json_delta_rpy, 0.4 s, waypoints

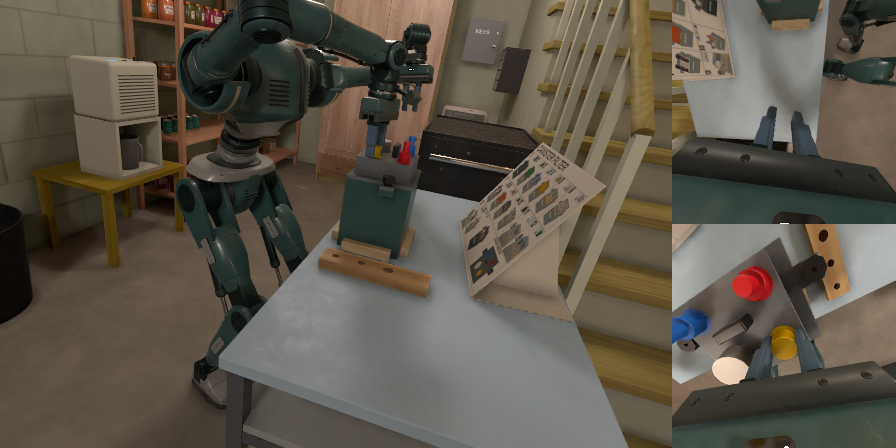R 421 -54 238, 2 0 -100, -1 -100 0, 31. L 351 298 316, 15 -15 -98, -99 -3 -14, 22. Base. Camera 817 -897 433, -45 80 -39, 84 53 13

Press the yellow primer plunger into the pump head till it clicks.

{"right": {"position": {"x": -0.7, "y": 0.6, "z": 3.0}, "rotation": {"roll": 0.3, "pitch": 0.4, "yaw": 0.0}, "grip": 0.42}, "left": {"position": {"x": -0.3, "y": 0.2, "z": -0.1}}, "base": {"forward": 0.0, "left": -0.2, "turn_left": 0.0}}
